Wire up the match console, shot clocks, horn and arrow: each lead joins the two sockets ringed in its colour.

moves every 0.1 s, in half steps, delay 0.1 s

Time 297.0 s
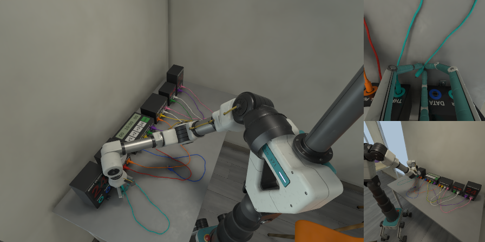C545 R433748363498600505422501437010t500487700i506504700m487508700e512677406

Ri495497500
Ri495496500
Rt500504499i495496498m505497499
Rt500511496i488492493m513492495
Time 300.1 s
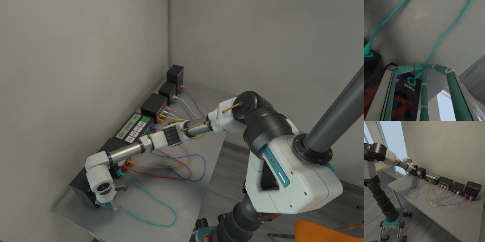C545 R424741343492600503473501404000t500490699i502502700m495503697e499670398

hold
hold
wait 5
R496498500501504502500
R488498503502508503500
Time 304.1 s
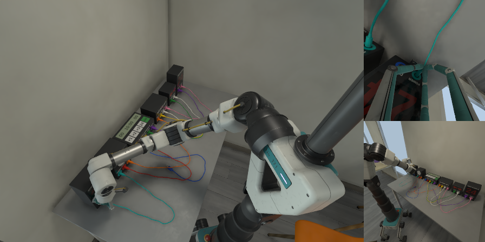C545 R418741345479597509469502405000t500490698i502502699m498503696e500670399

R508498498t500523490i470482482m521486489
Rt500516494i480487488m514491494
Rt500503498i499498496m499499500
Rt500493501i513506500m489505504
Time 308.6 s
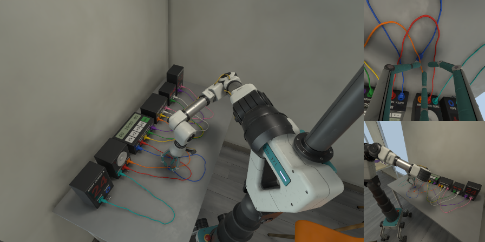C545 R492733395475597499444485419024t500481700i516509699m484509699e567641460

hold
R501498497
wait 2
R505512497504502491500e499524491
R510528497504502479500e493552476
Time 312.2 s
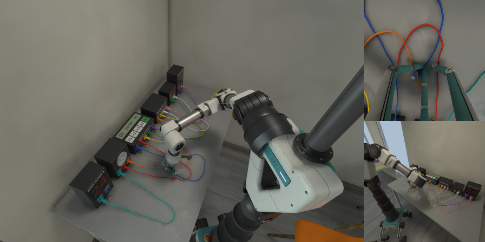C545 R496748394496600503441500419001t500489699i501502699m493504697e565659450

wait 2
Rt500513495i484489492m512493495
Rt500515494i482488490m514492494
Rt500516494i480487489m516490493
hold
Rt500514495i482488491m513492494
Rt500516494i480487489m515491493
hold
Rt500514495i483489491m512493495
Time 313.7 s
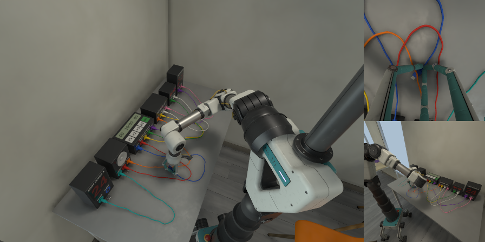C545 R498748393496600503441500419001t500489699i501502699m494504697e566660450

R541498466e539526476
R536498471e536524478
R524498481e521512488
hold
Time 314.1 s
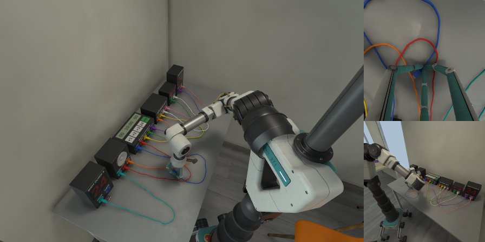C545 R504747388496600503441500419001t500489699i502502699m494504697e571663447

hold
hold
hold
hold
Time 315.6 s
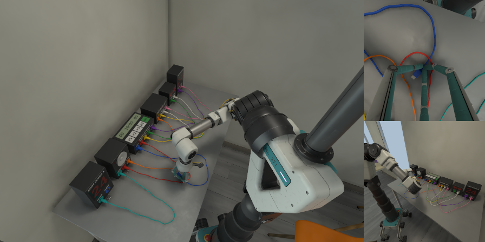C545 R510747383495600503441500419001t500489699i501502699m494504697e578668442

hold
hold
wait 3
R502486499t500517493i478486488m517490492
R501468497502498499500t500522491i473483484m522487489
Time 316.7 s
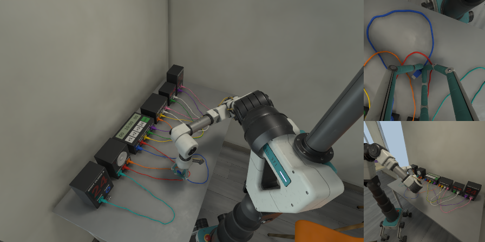C545 R507736382495600503444500417000t500490699i501502699m495503697e572667443

R398470447501488502500
R387482444502488499500
R387486444500488500500
R387488444501488502500
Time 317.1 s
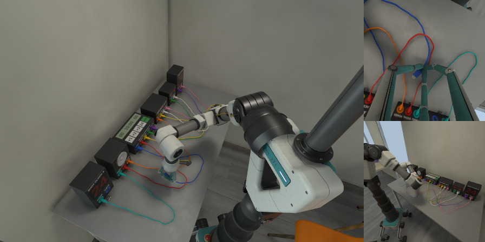C545 R488732372495600504451501413000t500490699i501502699m495503697e551677433

R390488445501488502500
R390488445501490502500e398510442
R389486443499490503500e392490455
R390486445499490503500e394478459
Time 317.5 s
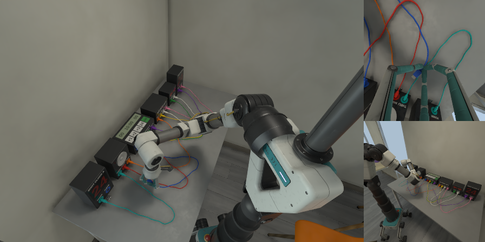C545 R470730364495600504456501410000t500490699i501502699m495503697e537680424

R390486445499488503500e391468462
R392490448501488502500e402470454
R393502457499488503500e414466461
R397518473499488503500e429466468
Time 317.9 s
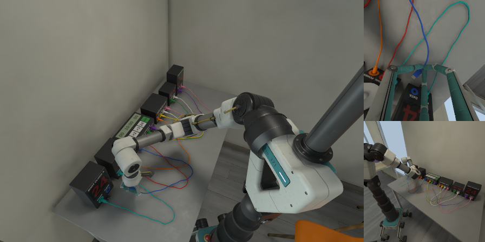C545 R447729353494600504463501407000t500490699i501502699m495503697e513674413

R411540495499490503500t500524490i470482482m524486487e452474478
R426554512499490503500t500527488i467480479m528484484
R446554516t500530486i463478476m531482482
R463544515499496503500t500531486i461477475m533481481
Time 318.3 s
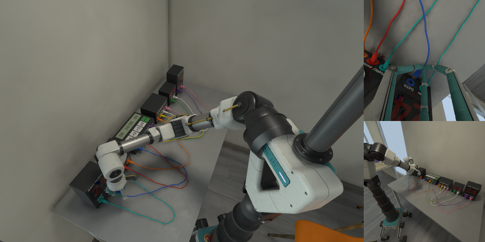C545 R432738354493600503469501405000t500490698i501502699m495502696e506670409

R479526508
Rt500524490i469481482m524486488
R500498500501500502500t500522491i472483484m521488489
hold
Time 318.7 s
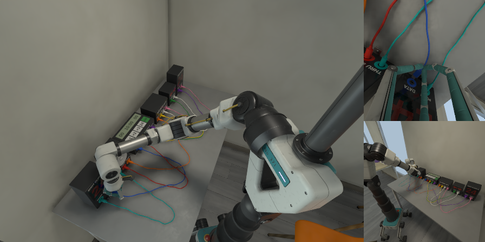C545 R429741355493600503470501405000t500489699i501502699m495502696e505671408

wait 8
R503496498
hold
hold
hold
R496498498508490505500
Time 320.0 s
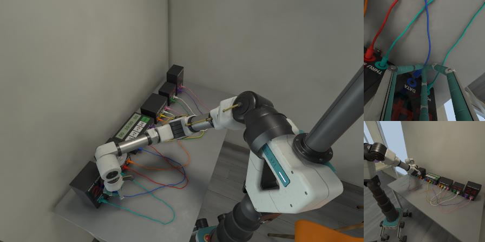C545 R430741355492600504470501405000t500490699i501502699m495502696e505671408

R492498498516482507500
R488498500516482507500
R491498501509490504500
R492498502
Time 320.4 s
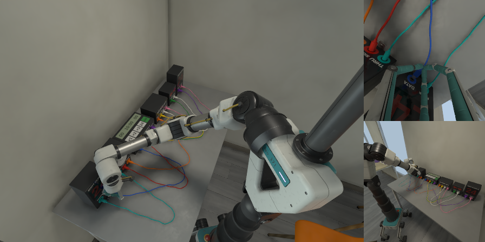C545 R427741356488599510478508403000t500490699i501502699m495502696e504669407

R492496502
R490496503
R492496502
hold
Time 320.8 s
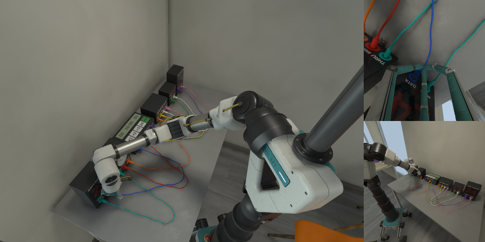C545 R426741356488599510479508403000t500490699i502502699m495503696e503669407

R497498502t500525489i468481481m525486487
R497498502t500528487i465479478m529484484
Rt500531485i461477474m532482481
hold
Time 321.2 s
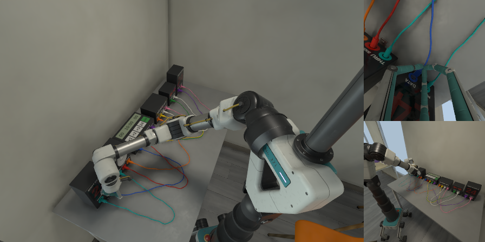C545 R426741356489599510479508403000t500490698i502502699m496503696e503669407

Rt500531486
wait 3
R495496503501500506500t500538481i453472466m540477474
R491496505503500510500t500539479i452471463m542476472
R488496507505500513500t500540479i451471463
R485496509505500513500
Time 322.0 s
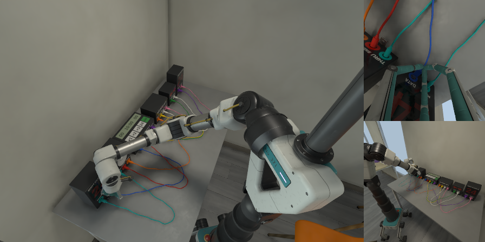C545 R426741356485598512479508403000t500491698i502502699m496503696e503669407

R480494510m542475472
R476494514m540475471
R478494513t500538480i453472465m539476473
R477492516t500539480i452471464m540476472
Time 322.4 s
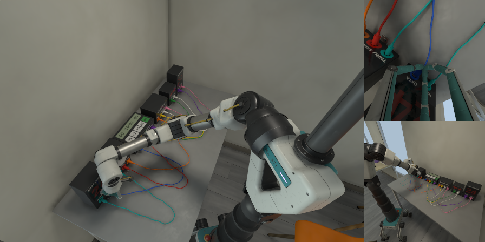C545 R423741357482598513479509403000t500491698i502502699m498503696e503669408

R481492511t500540479i451471463m540475471
R483490510
hold
hold
hold
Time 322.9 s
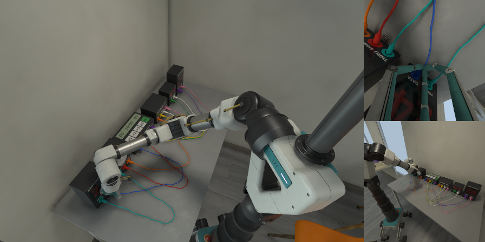C545 R423741358483598513479509403000t500491698i502502699m497503696e503669408

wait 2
R490492506t500533484i458474471m534479479
R495494503t500528488i463478477m528483484
R502496499t500525489i468480480m524485487
R508498498t500523490i470482482m522486488
R508498498501500502500t500516494i480487488m514491493
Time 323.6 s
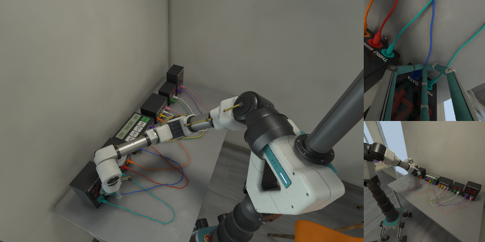C545 R424741357482598513478509403000t500490698i502502699m497503696e504669408

Rt500502499i499498497m499500500
Rt500493501i513506500m488506503
Rt500491502i516507501m487506504
Rt500492502i516506502m490505503
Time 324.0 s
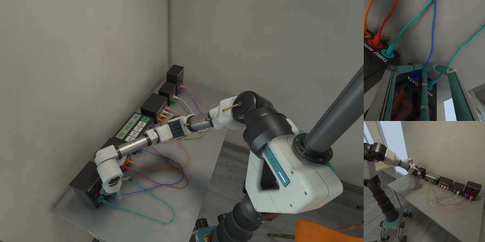C545 R424741357482597513479509403010t500486699i507506698m490506698e504669408

Rt500497501i506503501m494502502
Ri500501500m498500500
Rt500501500i498499500m501500500
Rt500501499
hold
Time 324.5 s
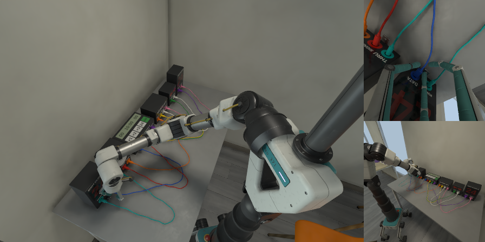C545 R424741357482597513479509403025t500481700i516510700m484510700e504669408

hold
R509476495
R520454490499504498500t500497500i502501500m497501500
R541434483496516498500t500491500i507504500m493504500
R563426474492528495500t500487500i512507500m488506500
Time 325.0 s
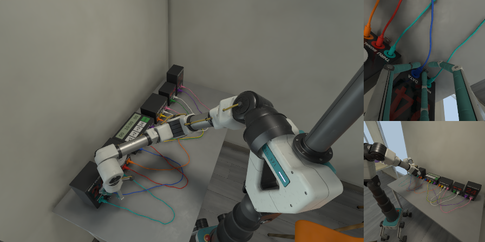C545 R427735356482598513475508403031t500477699i519511700m481511700e504669409

R580422466490538492500t500486500i513507500m487507500
R586422465488542491500
R591424462489542490500i504502500
R591426462490542492500
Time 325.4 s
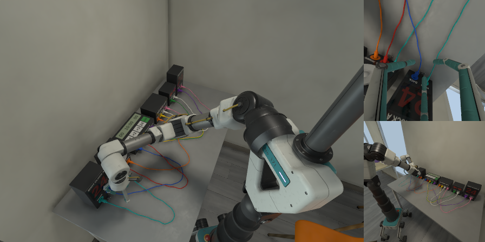C545 R442722350489599509453503412059t500464699i531518700m468518700e506671409

R582436465490538492500e508510493
R554460477e503504501
R524482490495510496500
hold
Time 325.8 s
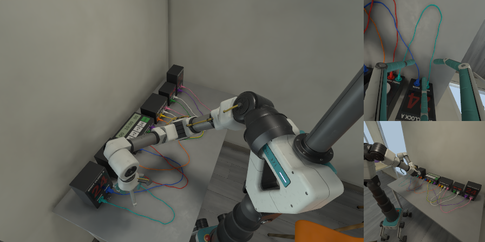C545 R453713345494600506439501421060t500464699i531518700m468518700e507672408

R502498499
hold
hold
hold
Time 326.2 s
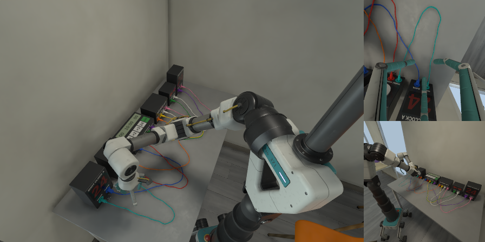C545 R453713345495600505439501421060t500464699i531518700m468518700e507672408

hold
hold
hold
hold
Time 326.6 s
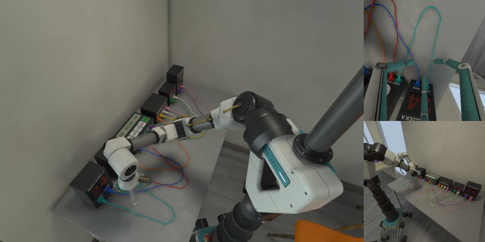C545 R453713345495600505439501421060t500464699i531518700m468518700e507672408

hold
hold
hold
hold
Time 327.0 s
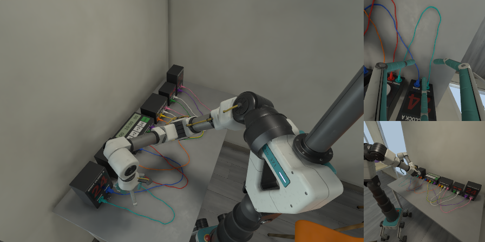C545 R453713345495600505439501421060t500464699i531518700m468518700e507672408

done
